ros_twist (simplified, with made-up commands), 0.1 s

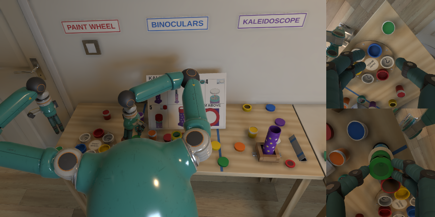R 309 5 137, 0 -1 -100, -76 65 -1, 36, tips 0 -27 145, 12 25 147, -12 26 147. L 390 360 205, -1 0 -100, 88 48 0, 50, tips 0 34 145, 12 -33 146, -12 -33 147. Base. Camera -467 -78 984, 74 -6 -67, -14 -99 -7

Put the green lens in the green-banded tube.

right_twist: {linear: {x: 0.001, y: -0.002, z: -0.032}, angular: {x: 0.00, y: 0.00, z: 0.00}}
right_gripper: {position: 0.021}
right_thumb: {thumb_x: 0.000, thumb_y: 0.000, thumb_z: 0.000}
right_index: {index_x: 0.000, index_y: 0.000, index_z: 0.000}
right_middle: {middle_x: 0.000, middle_y: 0.000, middle_z: 0.000}
left_twist: {linear: {x: 0.000, y: 0.000, z: 0.000}, angular: {x: 0.00, y: 0.00, z: 0.00}}
left_gripper: {position: 0.051}
left_thumb: {thumb_x: 0.000, thumb_y: 0.000, thumb_z: 0.000}
left_index: {index_x: 0.000, index_y: 0.000, index_z: 0.000}
left_middle: {middle_x: 0.000, middle_y: 0.000, middle_z: 0.000}
cmd_vel: {linear: {x: 0.000, y: 0.000}, angular: {z: 0.00}}
